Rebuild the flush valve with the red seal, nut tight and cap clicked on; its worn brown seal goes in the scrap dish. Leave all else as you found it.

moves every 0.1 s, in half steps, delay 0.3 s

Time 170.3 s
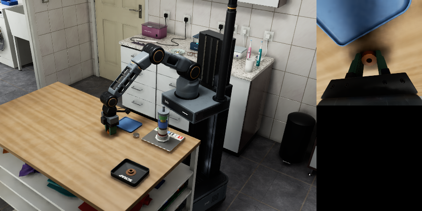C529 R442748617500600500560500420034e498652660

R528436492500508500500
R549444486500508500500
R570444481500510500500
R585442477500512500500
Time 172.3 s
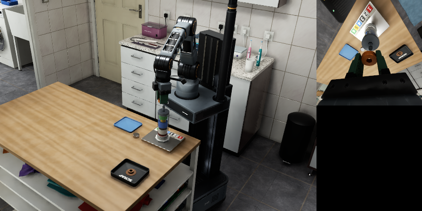C529 R511689599499600500530500405034e541618675

R500518502500494500500
R500510500500484500500
R500506500500466500500
R500504500498450500500
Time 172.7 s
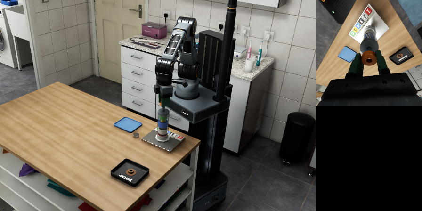C529 R512693599500600500530500405034e541618674

R500504500498432500500
R500504500500418500500
R500508500500408498500
R500508500500408498500
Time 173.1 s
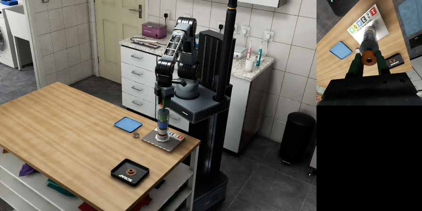C529 R512694599500600500555500417034e541618674

R500506500500418500500
R500504500500434500500
R500502500500454500500
R500502500500470500500
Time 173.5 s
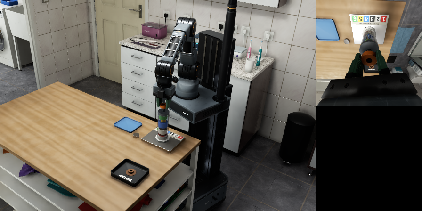C529 R512696599500600500595500467034e540619673

R500502500500484500500
hold
hold
hold
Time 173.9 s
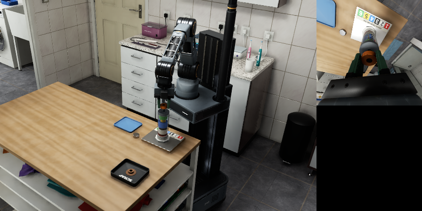C529 R512696599500600500600500498034e540619673

R500508500
R500518500
R500522500
R500518500500504500500
R500510500500524500500
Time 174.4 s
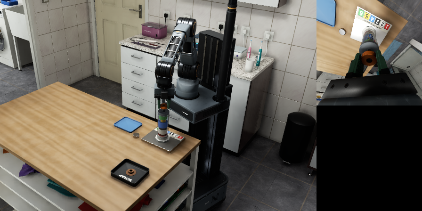C529 R512697599500600500600500499034e540619673

R500504500500548500500
R500504500500576500500
R500504500500596500500
R500504500500606500500
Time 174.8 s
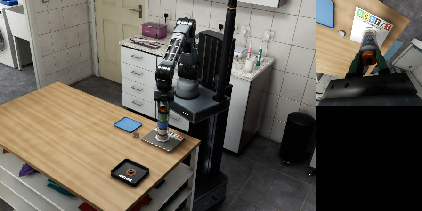C529 R512700599500600500600500492034e540619672

R500504500500608502500
R500504500502608502500
R500504500502608502500
R500504500502610502500
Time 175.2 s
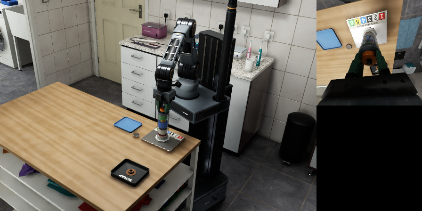C529 R512701599500600500576500435034e540619672

R500504500502608502500
R500504502502608500500
R500504502502608500500
R500504502502608500500
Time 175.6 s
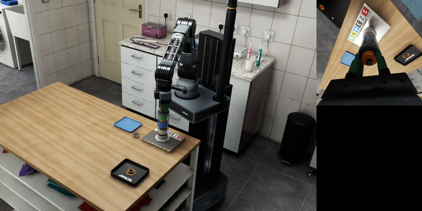C529 R512701599500600499508499400034e540619672

R500504502502608500500
R500504502504608501500
R500504502504604501500
R500504502502590500500
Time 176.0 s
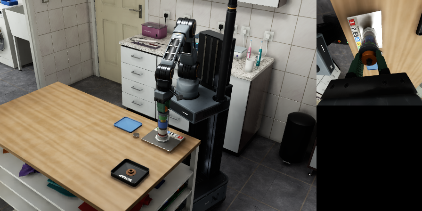C529 R512701599500600499436499423034e540619672

R500504502502568500513
R500504502502538498500
R500504502502514498500
hold
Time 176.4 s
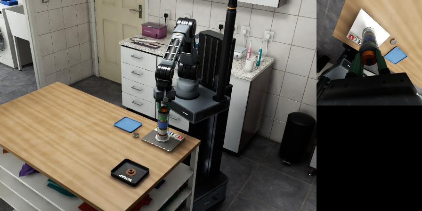C529 R512701599500600499401499484034e540619672

hold
R500500500
R500498500500496500500
R500498500500476500500
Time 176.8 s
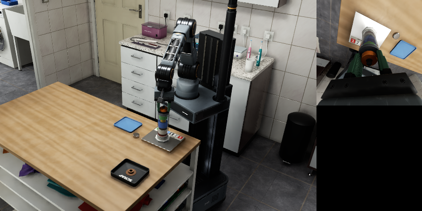C529 R512701599500600499400500501043e540619672

R500498500500448500500
R500500498500418500500
R500500498500398500500
R500500500500386500500
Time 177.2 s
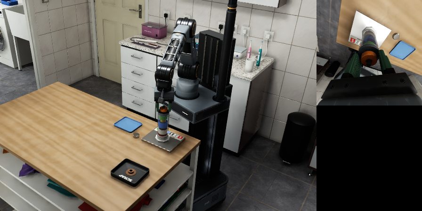C529 R512701599500600500400500494047e540619672

R500500502500384500500
R500500500500384498500
R500500500500384498500
R500500500500386498500
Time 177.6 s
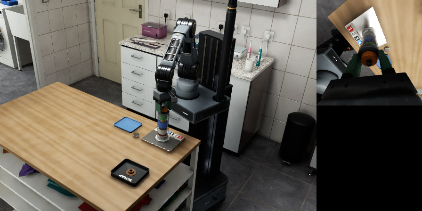C529 R512701599500600500427500432047e540619672

R500498500498384500500
R500500500498384500500
R500500500500384500500
R500500500500386500500
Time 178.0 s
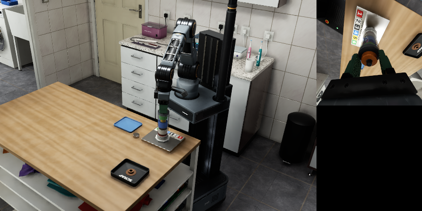C529 R512701599500600500502500400047e540619672

R500500500500386498500
R500500502500384498500
R500500500500384500500
R500498500500384500500
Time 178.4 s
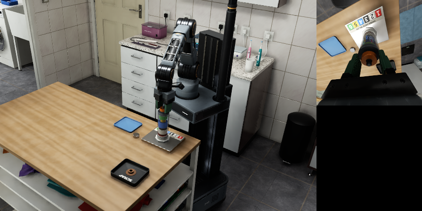C529 R512701599500600500576500434047e540619672

R500498500500386500500
R498500500500384500500
R500500500500386498500
R500500500500384498500
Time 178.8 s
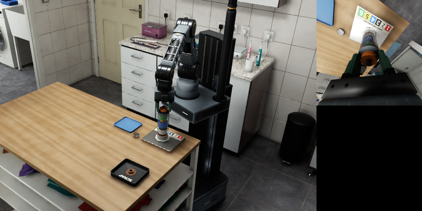C529 R512701599500600500599500512047e540619672

R500500500498384500500
R500500500498384500500
R500500500500384500500
R500500500500384498500
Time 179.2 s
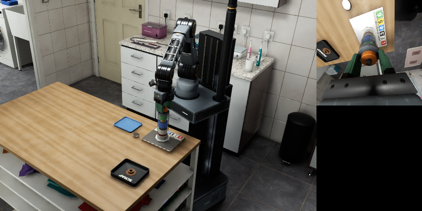C529 R512701599500600500557500582047e540619672

R500500500500388498500
R500498502500404500500
R500496500500428500460
R500498500500460500460
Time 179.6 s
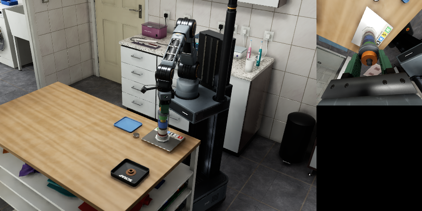C529 R512701599500600500478500597047e540619672

R500502500500486500460
hold
R500500500498500500460
R500500500498500500464
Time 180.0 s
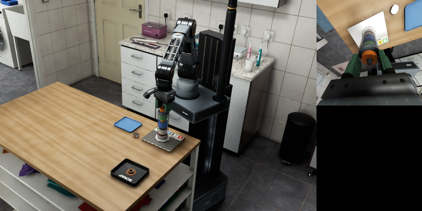C529 R512700599500600500431500572047e540619672

hold
hold
hold
R500500500500526500500
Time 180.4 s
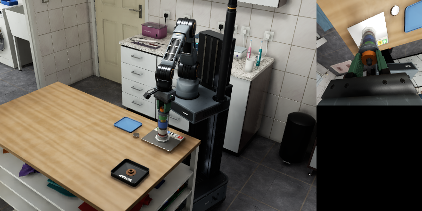C529 R512701599500600500430500571034e540619672

R500500500500556500500
R500500500500584500500
R500500500500602500500
R500500500500612500500
R500500500500616502500
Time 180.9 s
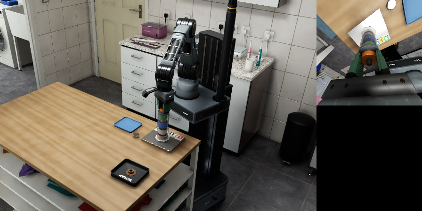C529 R512701599500600500452500587034e540619672

R500500500502616502500
R500500500502616502500
R500500500502618502500
R500500502502616502500
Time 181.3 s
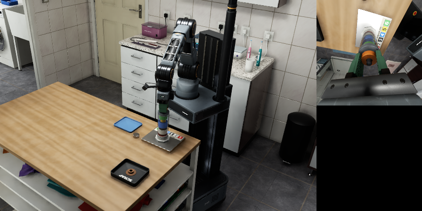C529 R512701599500600500530500596034e540619672

R500500502502616502500
R500500502502616500500
R500500502502616500500
R500500502504616501500
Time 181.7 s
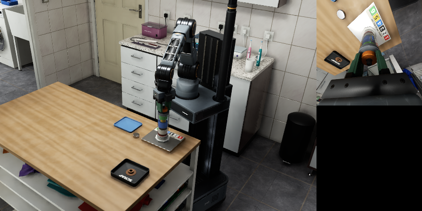C529 R512701599500600499591500541034e540619672

R500500502504616501500
R500500502502616500500
R502500502502614500500
R502500502502616500500
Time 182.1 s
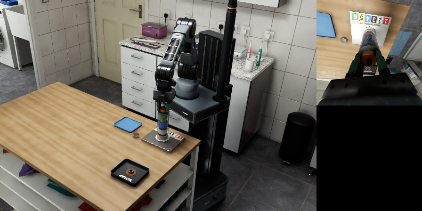C529 R512701599500600499592500460034e540619672

R502500500502616500500
R502500500502616500500
R502500500502616498500
R502500500502616498500
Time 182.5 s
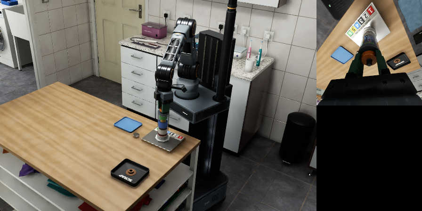C529 R512701599500600499531499405034e540619672

R502500500502616498500
R502500500502616498500
R500500500502616498500
R500500500502612498500
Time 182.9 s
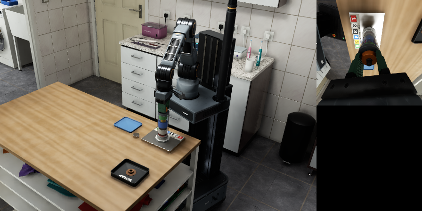C529 R512701599499600499450499413034e540619672

R500500500502596498500
R500500500500572500513
R500500500500540498500
R500500500500514498500
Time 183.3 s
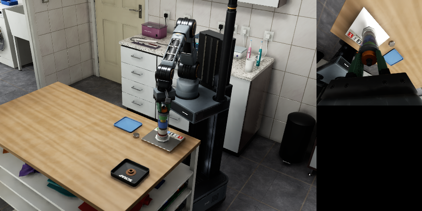C529 R512701599499600500403499476034e540619672

hold
hold
hold
R500500500500496500500
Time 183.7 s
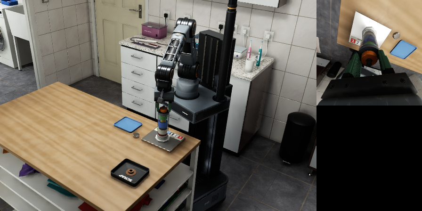C529 R512701599500600500400500501047e540619672

R500500500500474500500
R500500500500448500500
R500500500500418500500
R500500500500398500500
R500500500500386500500
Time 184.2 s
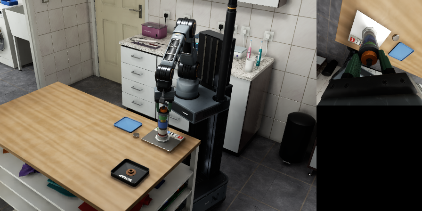C529 R512701599500600500401500489047e540619672

R500500500500384498500
R500500500500384498500
R500500500500384500500
R500500500498384500500
